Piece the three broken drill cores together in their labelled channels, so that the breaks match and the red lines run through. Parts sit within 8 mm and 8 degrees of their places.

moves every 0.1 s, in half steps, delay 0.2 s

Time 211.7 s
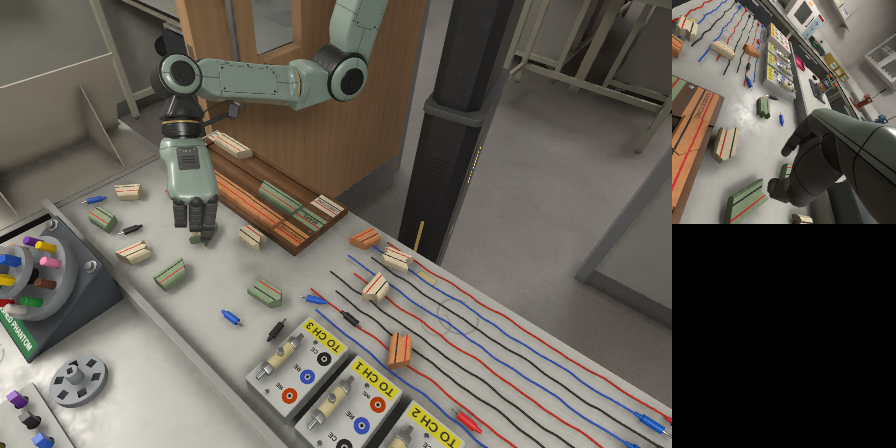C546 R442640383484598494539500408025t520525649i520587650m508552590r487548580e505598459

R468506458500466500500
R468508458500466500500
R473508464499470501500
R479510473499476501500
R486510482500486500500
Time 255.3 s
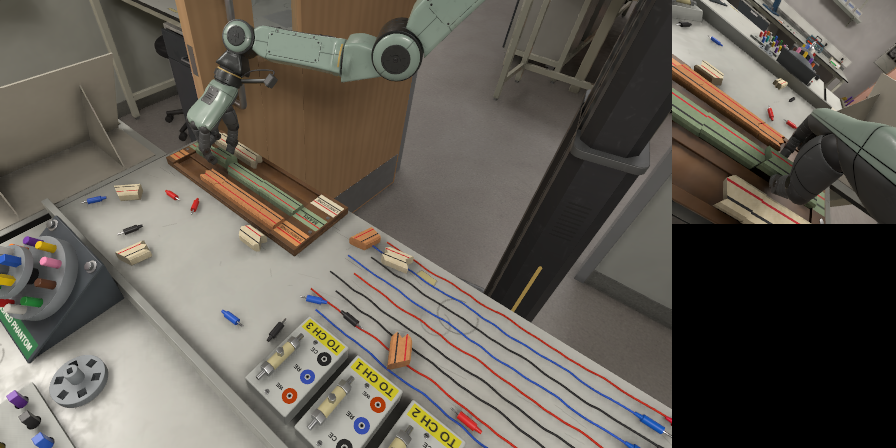C546 R438649451500600500434501425017t520531648i520580649m508554576r487552568e537585457

R501510501
R500506500
hold
Rt503515497i502486497
hold
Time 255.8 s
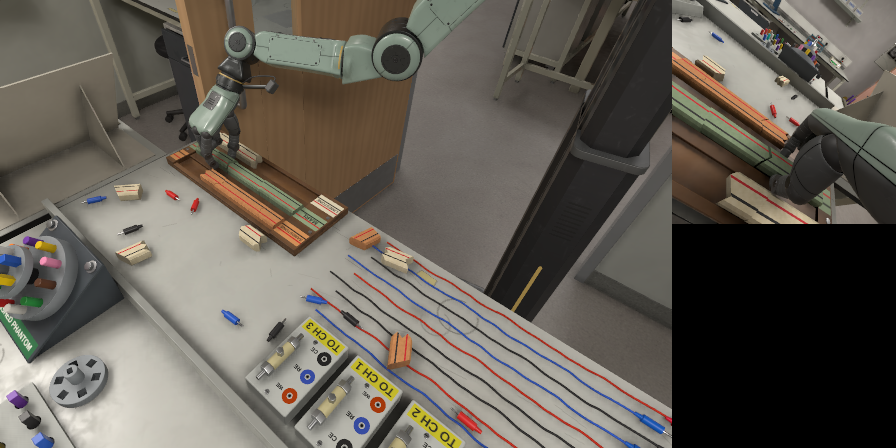C546 R438651451500600500434500425017t520531648i521580649m508554576r487552568e537585457

hold
Rt501512497i501490497
Rt500504499i501496499
Rt499500500i500501500
Rt499499500
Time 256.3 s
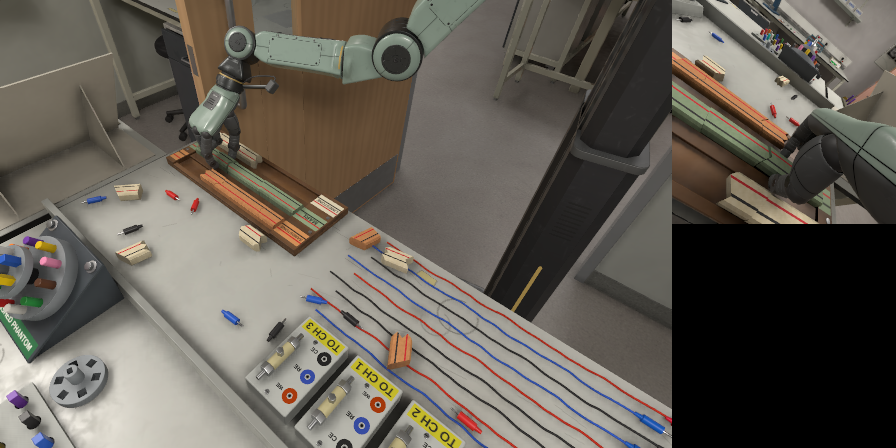C546 R438651451500600500434500425017t521531648i520580650m508554576r487552568e537585457

Ri500501500
Rt500500499i500501500
Rt500498500i499503500
Ri499504500
hold
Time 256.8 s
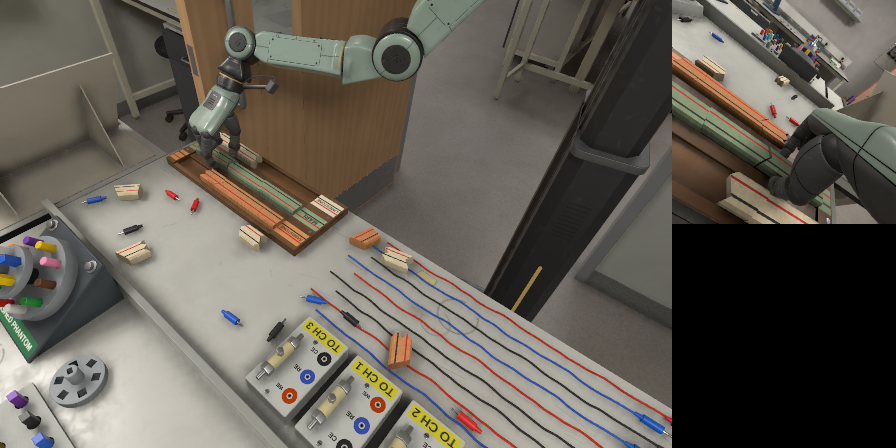C546 R438651451500600500434500425020t520528648i520581649m508554576r487552568e537585457

Ri500503500
R500498500
R500486500
R504470496500498500500m500499504r500498503
R520458475500488500500m500498508r500497507
R540454450500476500500t500499500i500501500m500498509r500497508
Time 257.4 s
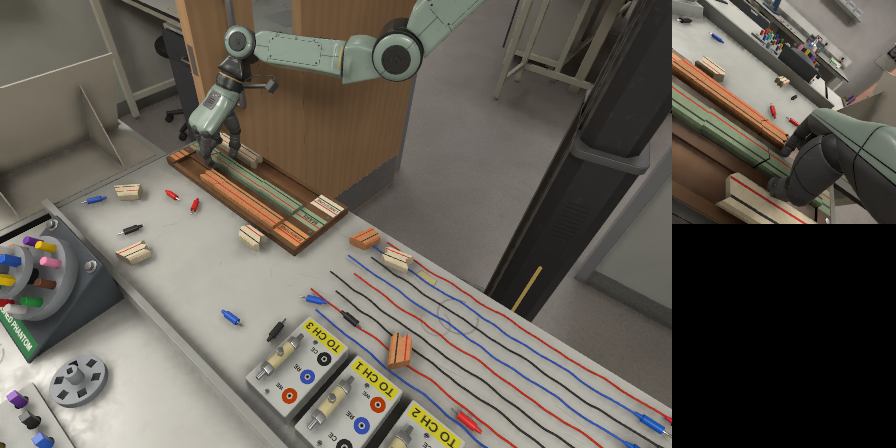C546 R438650451500600500434500425024t520526649i520585649m508554576r487552568e537585457

R553464432499466499500m500500508r500499507
R559478424499462499500m500500506r500499505
R561486421499462499500m500500503r500500503
R561488421500462497500m499500502r500500502
R561490421500462497500
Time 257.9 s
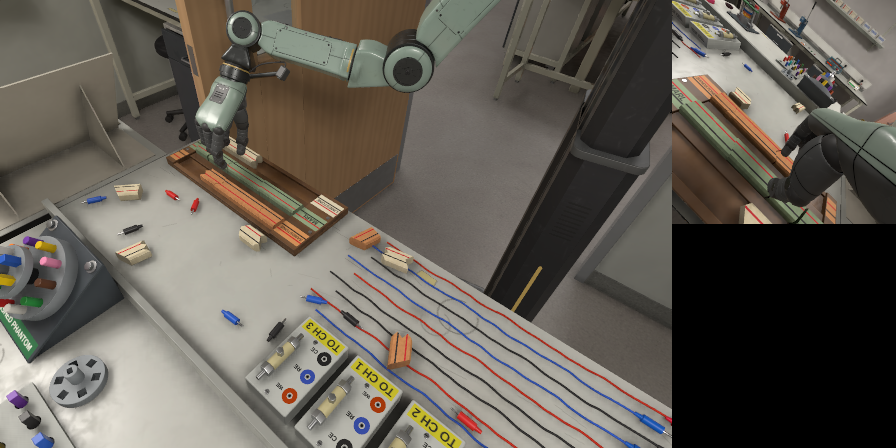C546 R449640437500600500453500412025t520526649i520587649m508552587r487549578e543589452

R561492421499462499500
R561494421499462499500
R561494421499460499500t499500500
R561496421499460499500
R561496421499462499500
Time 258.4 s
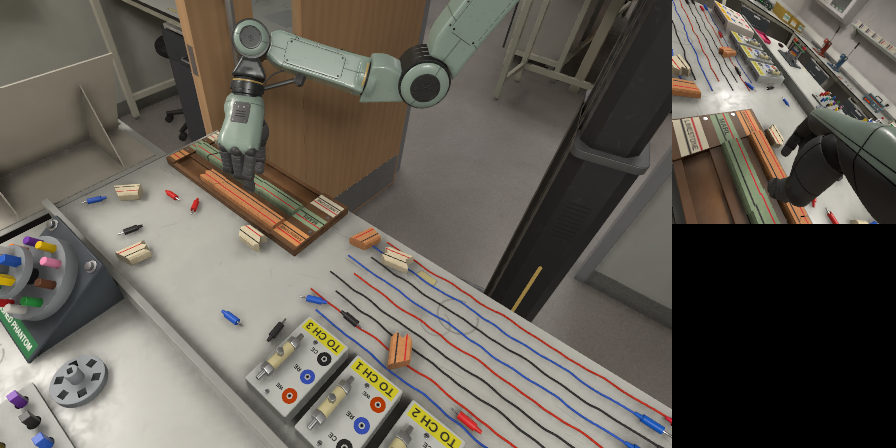C546 R465637415499600501487501401025t520526649i520587649m508552589r487549580e549593444

R563498422499462499500
R563498422499462499500
R561498421499462499500
R560500422499462499500
R560500422500462497500
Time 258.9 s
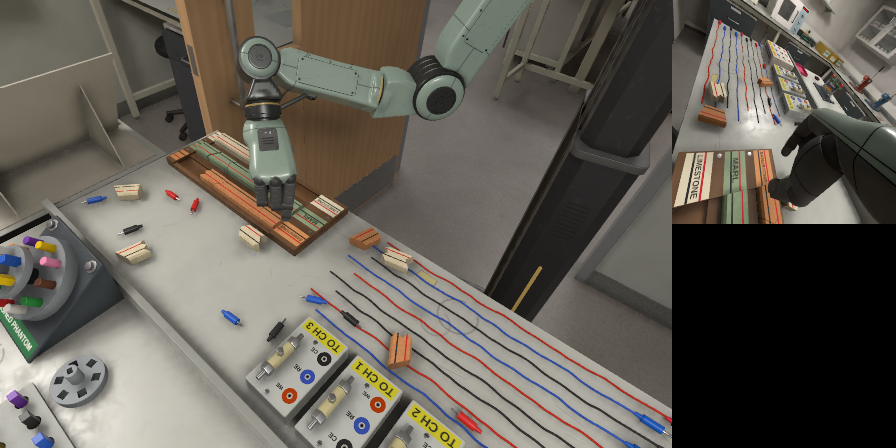C546 R482636394499600501523501403025t519525649i520587649m508552589r487549580e554595436

R560500422500462497500
R560500422499462499500
R560502422499464499500
R562504423499464499500
R560504425499462499500
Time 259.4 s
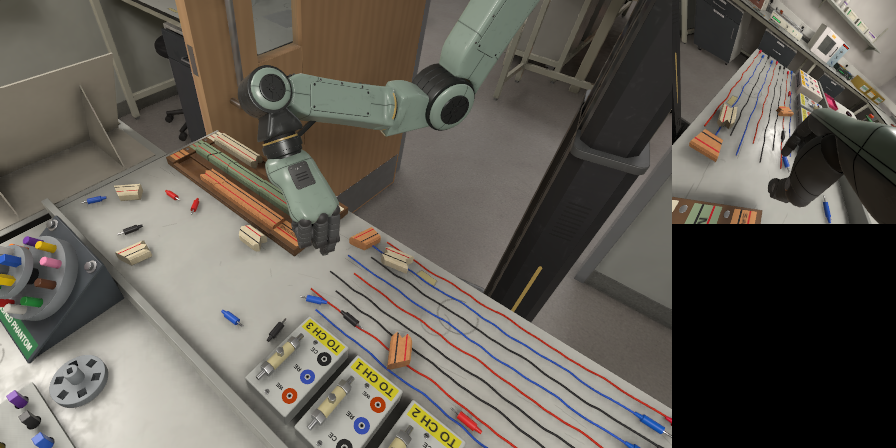C546 R499636372500600501557501418025t519525649i520587649m508552589r487549580e555595426

R559504424499462499500
R560504422499464499500
R562508423499464499500
R560508422499462499500
R560512425499464499500
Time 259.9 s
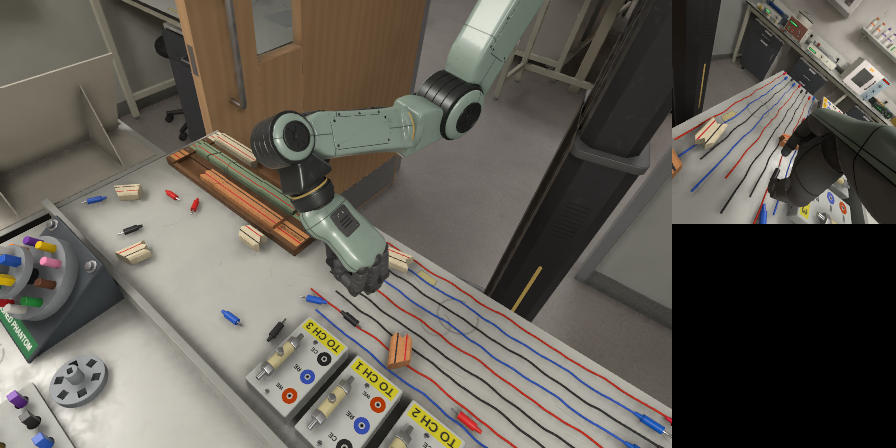C546 R516638350500600501582501443025t519525649i520587649m508552589r487549580e556592414

R556514429497466500500
R545516441499470501500
R535518453500478500500
R521516474499488499500
R508510491
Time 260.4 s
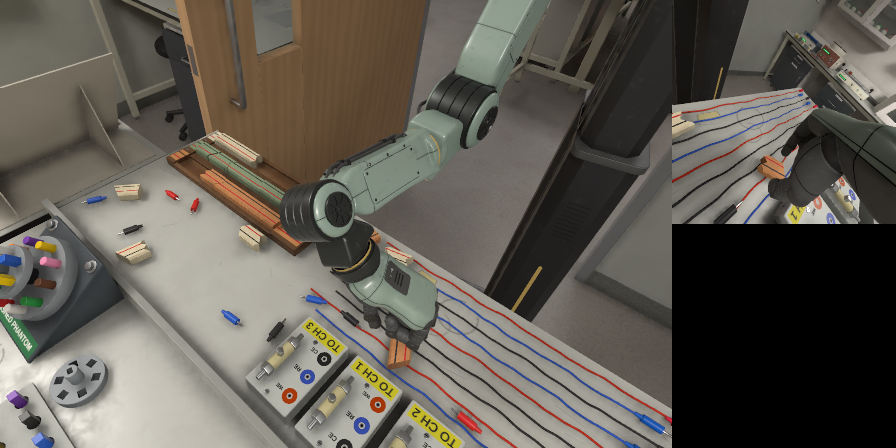C546 R531642331499600500596501474025t519525649i520587650m508552589r487549580e556585399

R500504500
hold
hold
hold
R500516503
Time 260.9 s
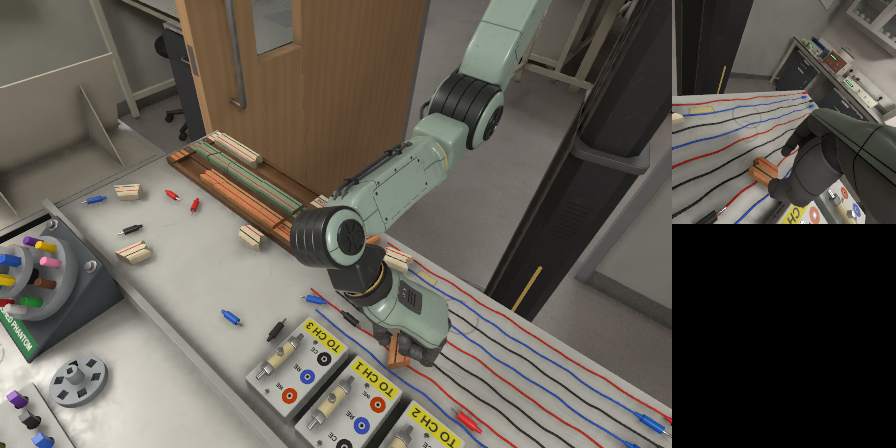C546 R534644327500600500598500479025t519525649i520587650m508552589r487549580e556584395

R502532507
R502540510
R502536507t500502500
R502528504t500505500i499497500
R502516504
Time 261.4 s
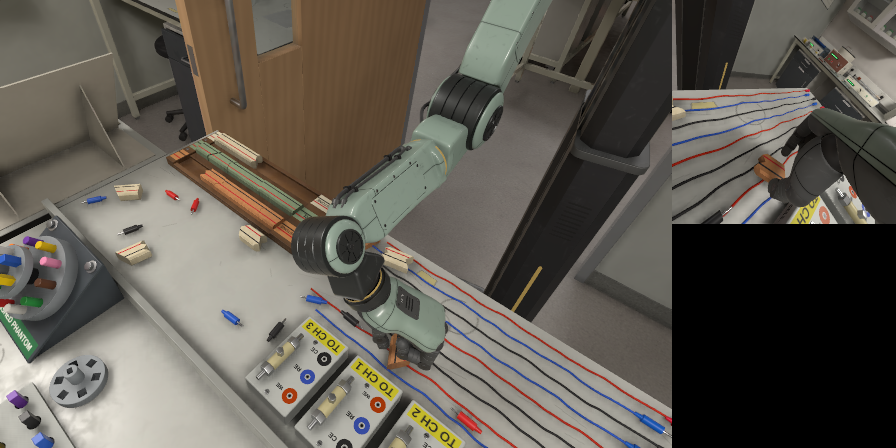C546 R534650328500600500598500479025t519525649i520587650m508552589r487549580e556584396

R500506503t500504500i500497500
Rt500504500i500496500
Rt500504500
Rt500499500i500500501
R500498500t501505499i501495499r500500499
R499486501t501511497i502489497m500500497r500500496
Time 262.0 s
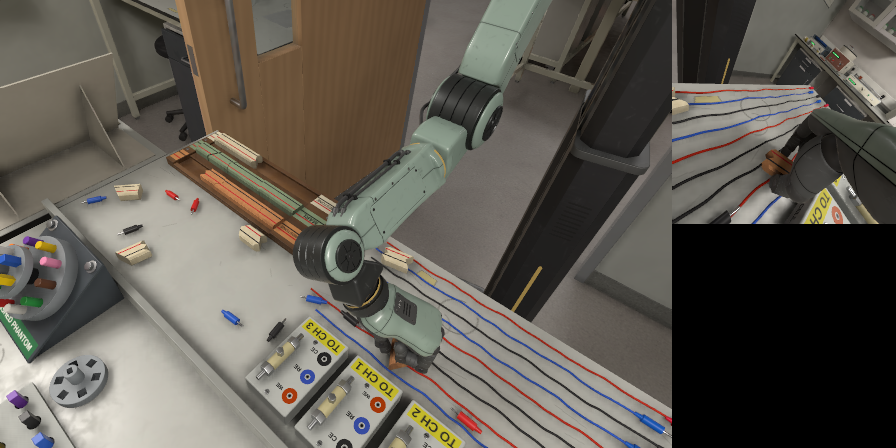C546 R534654329500600500598500479017t519532649i520584650m508552589r487549580e557584396

R493470507500502500500t501516496i502484496m501500496
R474458528500514500500r500500496
R453454552500526500500t501516496m500500496r500500497
R438462565500534500500m500500496r500500497
R433472571501536499500m500500496r500501497
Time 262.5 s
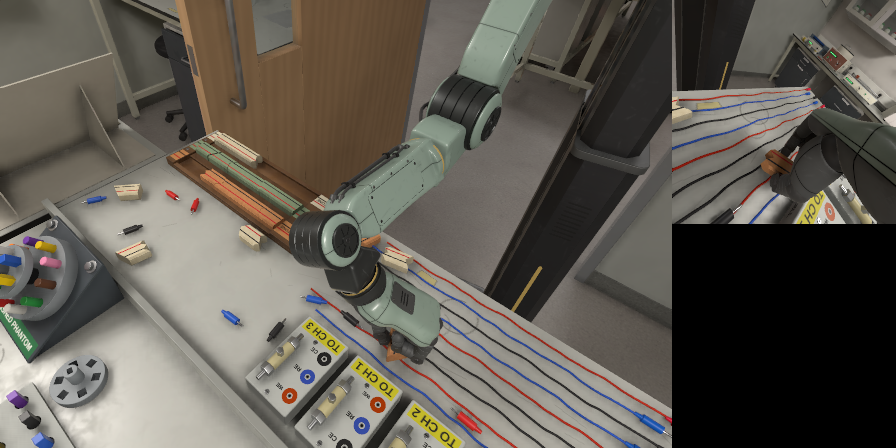C546 R531648332500600500597500474015t519533648i520582649m508552586r487549575e557586399

R433480571501538499500t502515496m500500496r500501497
R431484570501538501500
R433488571501536501500m500500496r500501497
R433488571500536500500
R433490571500536500500
